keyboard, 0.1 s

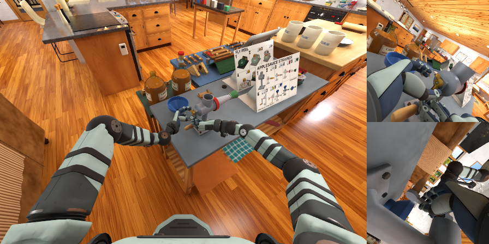R 67 576 489, -50 27 82, -86 -3 -51, 4, tips 13 30 105, 20 46 105, 5 48 105, -8 37 47. L 42 519 495, 94 1 33, 33 1 -94, 45, tips 13 -11 104, 20 -68 105, 5 -68 105, -8 -33 56. Base. Head 0 50. Camera 677, 0 77 64, 100 0 0

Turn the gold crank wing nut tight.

R> x4 L> a1 f1 w3 x1
